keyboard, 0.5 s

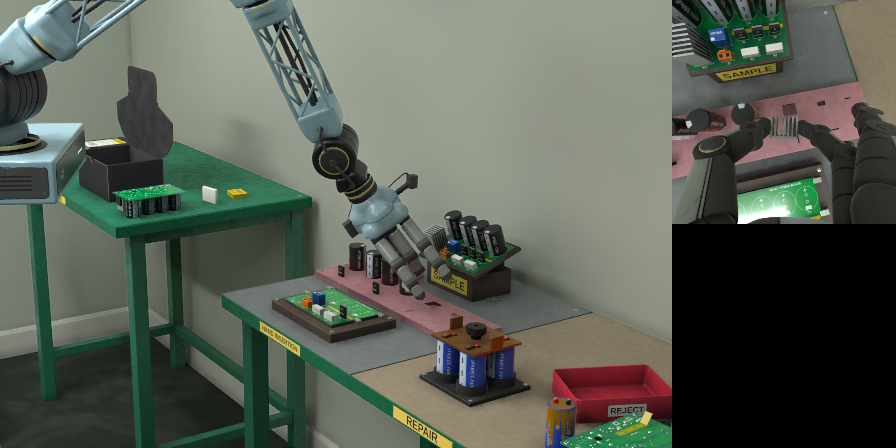R 142 654 2015, 51 84 18, 31 1 -95, 30, tips 0 -28 176, 30 97 176, 0 26 178, -30 96 176. Base. Camera 748, 0 27 96, 100 0 0

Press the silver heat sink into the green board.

> a71 r19 s1 e26 x15
